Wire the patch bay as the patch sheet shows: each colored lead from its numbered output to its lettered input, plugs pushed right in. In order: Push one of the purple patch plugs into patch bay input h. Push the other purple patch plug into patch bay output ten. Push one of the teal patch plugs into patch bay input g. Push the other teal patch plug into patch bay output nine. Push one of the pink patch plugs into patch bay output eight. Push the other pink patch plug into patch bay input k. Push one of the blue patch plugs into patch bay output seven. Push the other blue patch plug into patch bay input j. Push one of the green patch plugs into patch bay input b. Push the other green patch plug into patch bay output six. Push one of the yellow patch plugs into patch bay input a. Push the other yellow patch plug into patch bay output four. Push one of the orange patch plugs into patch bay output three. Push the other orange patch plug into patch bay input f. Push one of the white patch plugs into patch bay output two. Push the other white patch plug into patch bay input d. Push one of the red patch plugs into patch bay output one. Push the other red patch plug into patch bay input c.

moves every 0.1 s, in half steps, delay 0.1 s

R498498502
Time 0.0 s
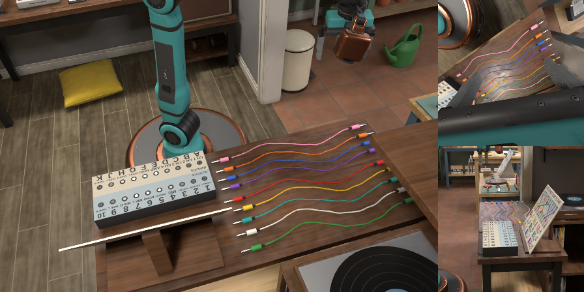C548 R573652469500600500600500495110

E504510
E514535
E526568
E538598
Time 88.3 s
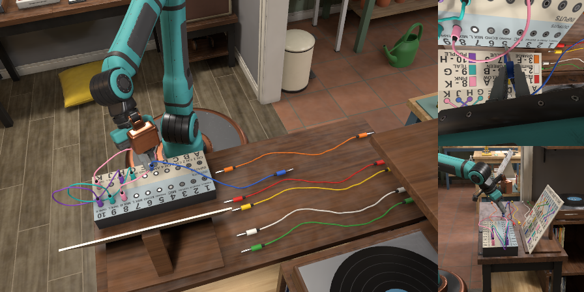C548 R439690407531584455583499556012

R428524479458544481500
R437540482458540484500
R457556489466532489500
R477560498474522494500
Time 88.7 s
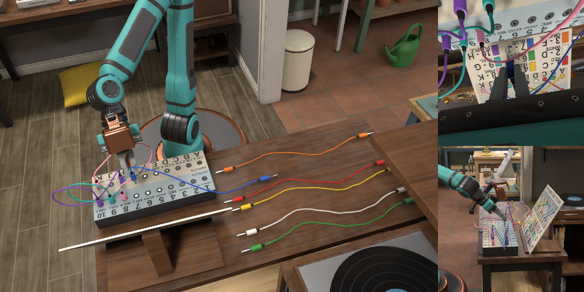C548 R426697402525564427595499531012

R493544502
R499522502494504500500
hold
hold
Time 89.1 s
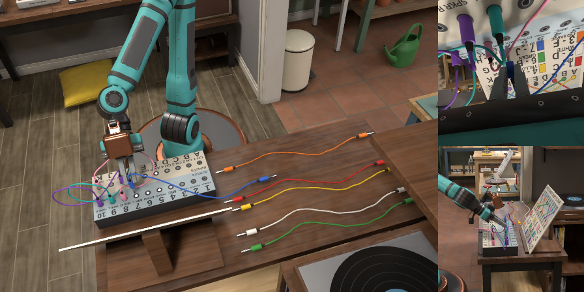C548 R425702402522559422596500527012

hold
hold
hold
hold
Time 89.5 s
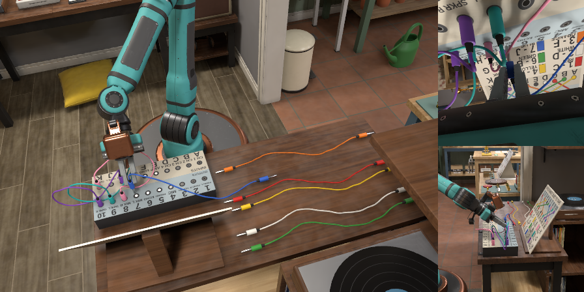C548 R425702402522559422596500527012

R501508502
R501518502
R500524500
R500524500
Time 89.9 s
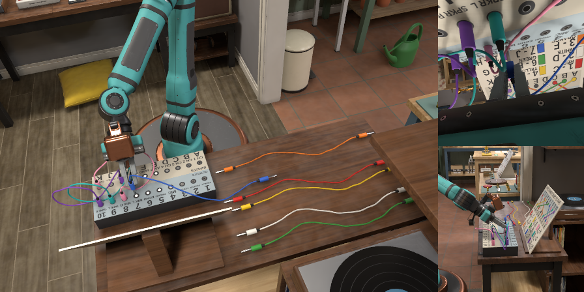C548 R425705402522559422596500527012

R500522500
R499524502
R498526501
R498524501
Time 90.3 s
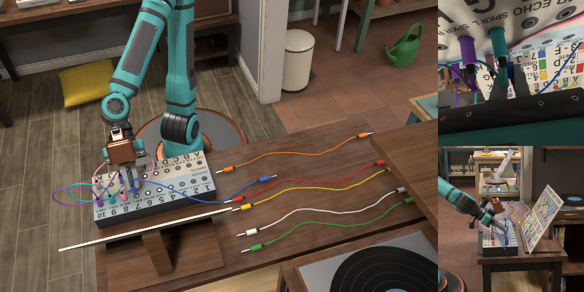C548 R425709402522558422596500527013

R499526502
R499526502
R498530501
R498532499
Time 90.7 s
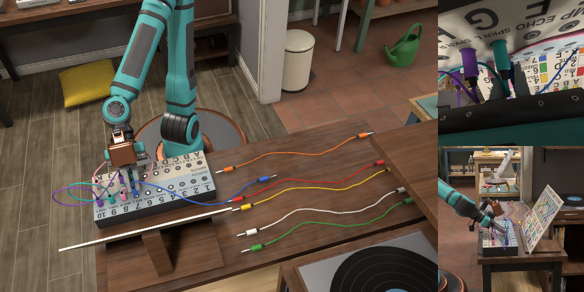C548 R425712402522558421596500527013

hold
R498516501
hold
hold
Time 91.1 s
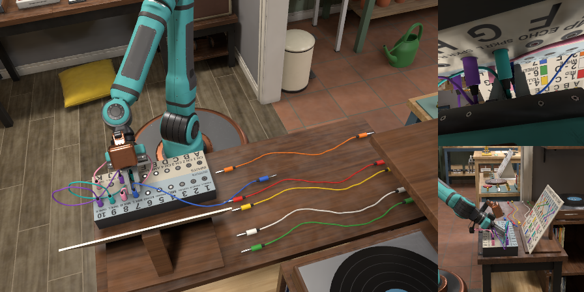C548 R425713402522557421596500527013

R500506500504500501500
R500498500
R498496499
R498496501
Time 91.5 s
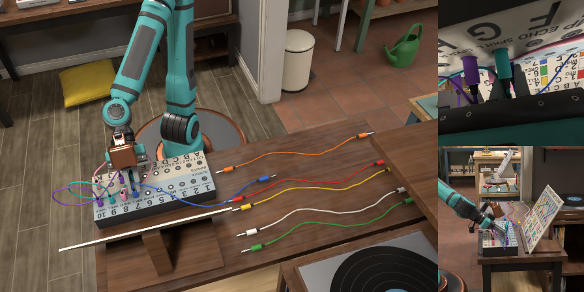C548 R425713402522559422596500527013

hold
hold
hold
R498496501500502500513
hold
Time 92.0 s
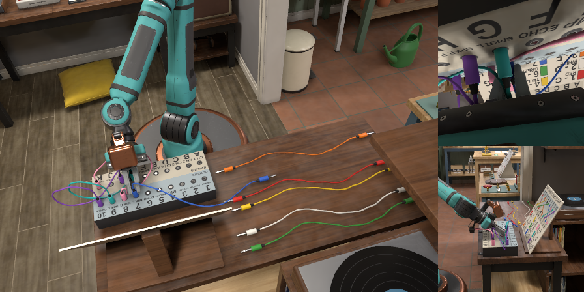C548 R425713402522559422596500527013

hold
hold
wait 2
R493480525502502501500
R486460550506506502500
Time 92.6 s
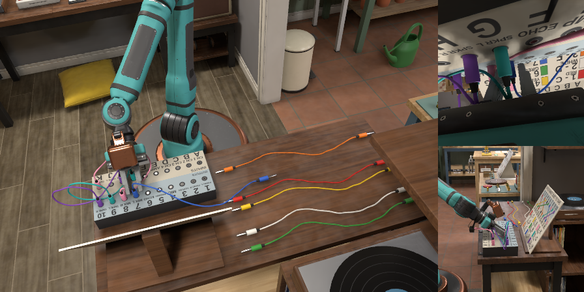C548 R425713402522559422596500527025

R485438577510512503500
R490428584515516504500
R510434568519520505500
R532446544524524503500
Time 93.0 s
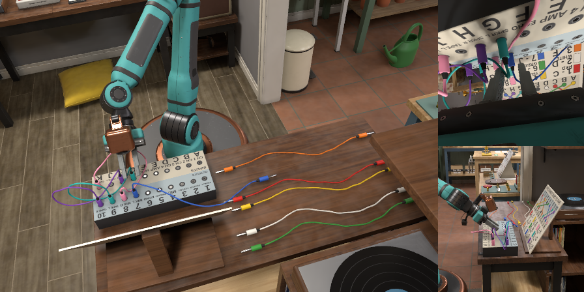C548 R423703415516564425598499520026

R546454525524526502500
R552456516526528502500
R557458510526528501500
R562462504526528500500
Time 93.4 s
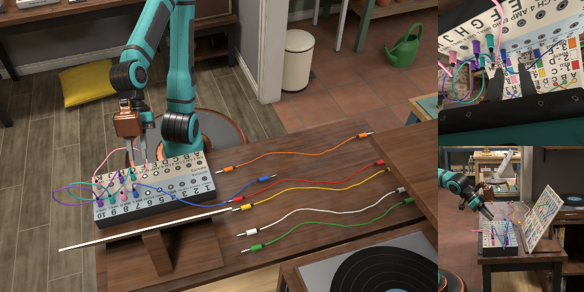C548 R431694420503575434600499504026

R566464501528530498500
R576464500530532497500
R584462500534536495500
R593468500537540491500
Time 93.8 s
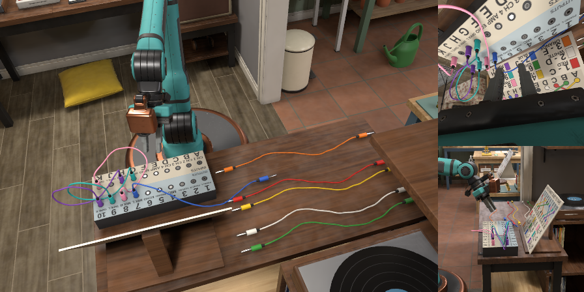C548 R442689420494584447599500487026

R600480502541544488500
R604496502543546483500
R604506501544546481500
R602514501542546476500
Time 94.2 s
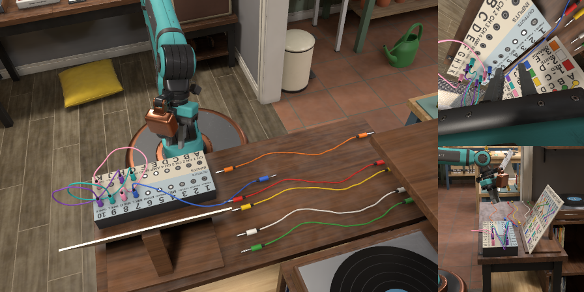C548 R461685420488596473591500458026

R602516502541548475500
R603518504538548470500
R603518503536548467500
R603518503533546465500
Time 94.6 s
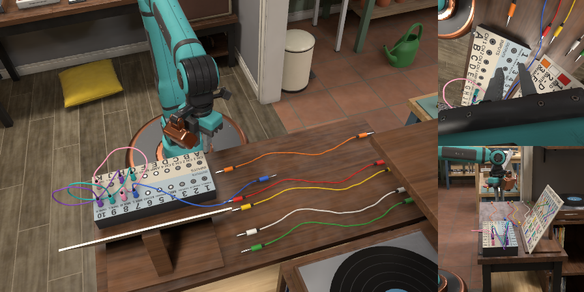C548 R477687420497600496577500436026

R602518502530546462500
R599526503528546460500
R594538503525548458500
R585558502521546461500
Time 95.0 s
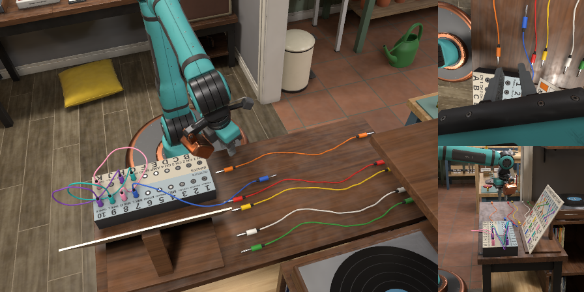C548 R498692421522597514553500415026

R571576501516542463500
R555582500511534468500
R541574500507528473500
R525550500505518480500
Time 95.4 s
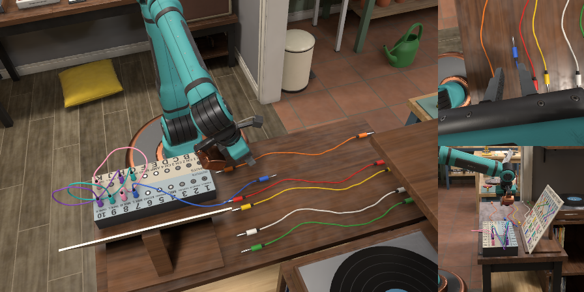C548 R510705421545588515531500405026

hold
R502506501
R500498500499502498500
hold
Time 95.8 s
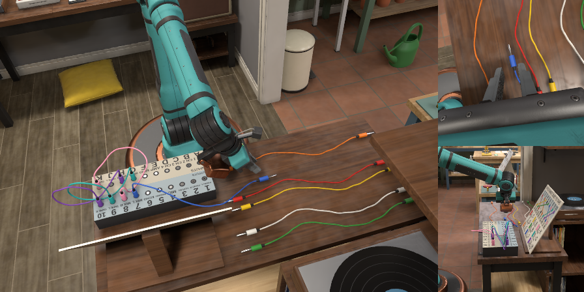C548 R513710421551585514526500403026

hold
R513526505500498500500
R525554508500494500500
R533574509
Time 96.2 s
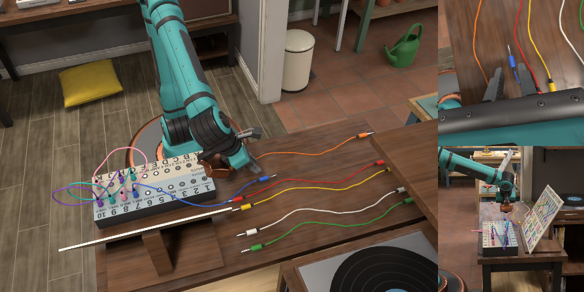C548 R514712421551585513526500403026

R527572507500494500500
R517560507
R507546504
R499526502
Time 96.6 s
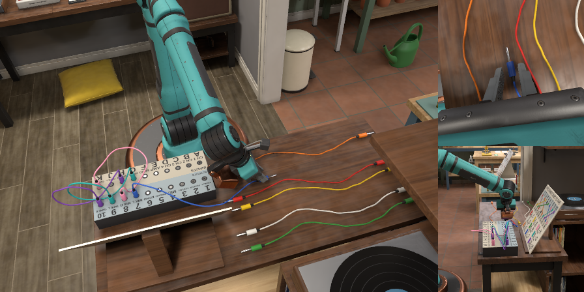C548 R518724422551585516529500404026

hold
R498500501
hold
R499498502500500500474
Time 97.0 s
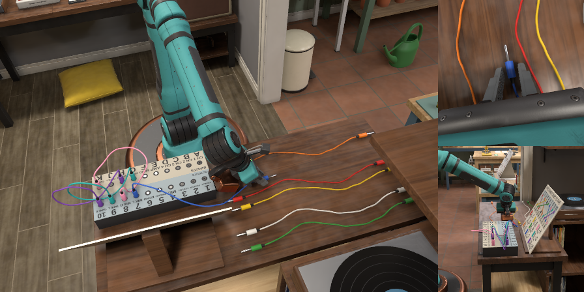C548 R519728422551585515529500404026

R499498502
hold
hold
hold
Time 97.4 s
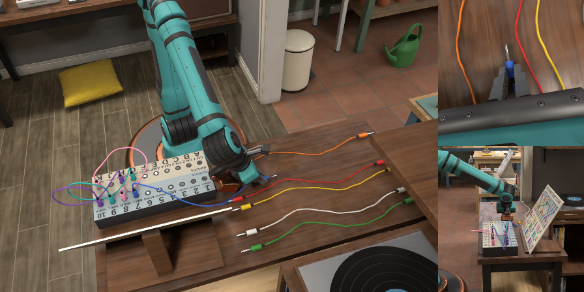C548 R519728422551585516529500404013

hold
R499468502499496502500
R496436501498490506500
R483402501495482511500
R465392499492474518500
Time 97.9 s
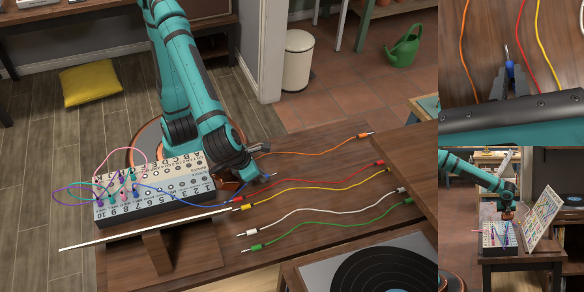C548 R518721422548586517532500405013

R437398497488466528500
R414412495483460536500
R394430494478458538500
R387444494473456540500
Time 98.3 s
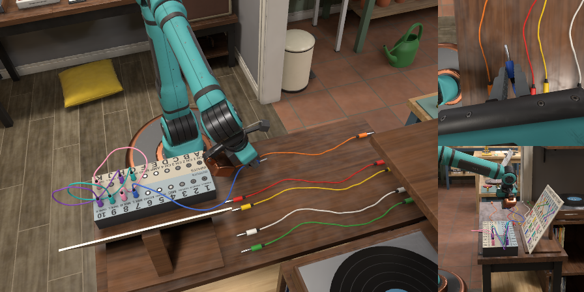C548 R509706421533593518549499413013

R384454492471456538500
R383456493467456538500
R380460492464456535500
R378464492462456533500
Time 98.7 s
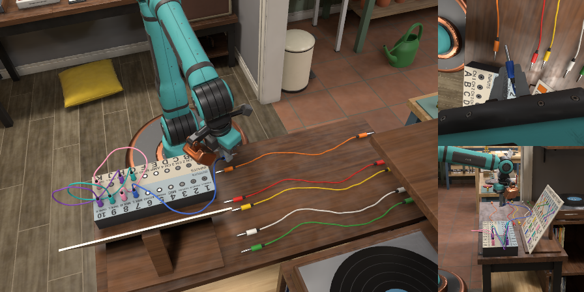C548 R489697420507600506570499429013

R373472492461454529500
R370480491459454526500
R365488491458454523500
R363494492456454520500
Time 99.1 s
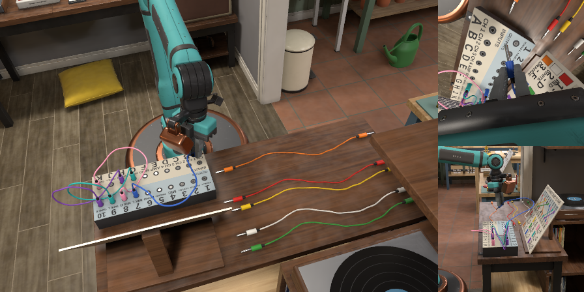C548 R467691418491598482587499451013

R370498492459456517500
R382498494462460512500
R394498495466464510500
R402500494467468508500
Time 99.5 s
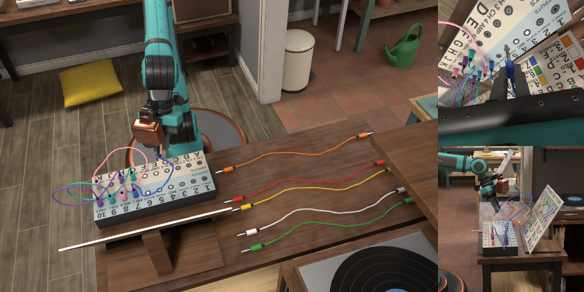C548 R444690416491590457597499477013

R408500496470470505500
R413500495472472503500
R415502494472474502500
R420504494472474501500
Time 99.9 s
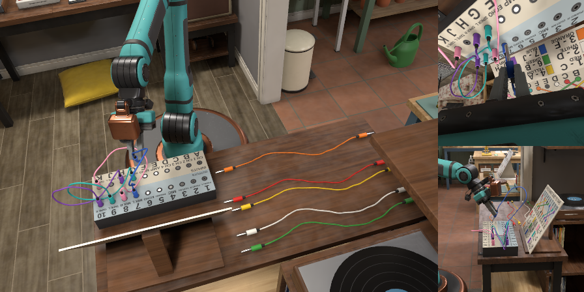C548 R427690415499580440600499497013

R420504495474476500500
R424512496472476496500
R428526495470474495500
R438540496468476496500
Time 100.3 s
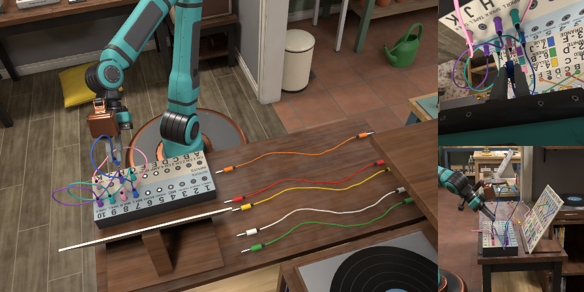C548 R413691414510569428599499513013

R456550496472480497500
R478552499478488497500
R494536501
R499516502494498498500
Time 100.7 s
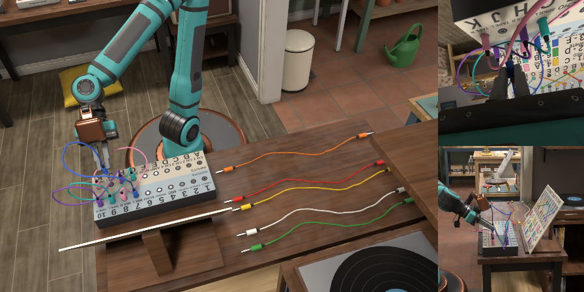C548 R405700413522555419597500526013

hold
hold
hold
hold
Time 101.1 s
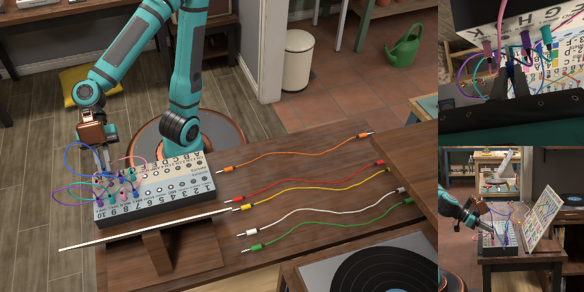C548 R405702413523553418596500527013

hold
R501498502
hold
hold
hold
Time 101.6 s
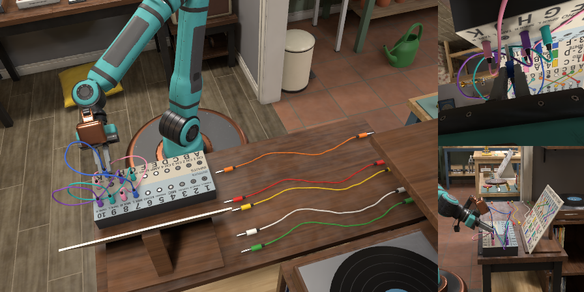C548 R405702413523553418596500527013

R500510500
R500520500502500501500
R500526500
R499524502
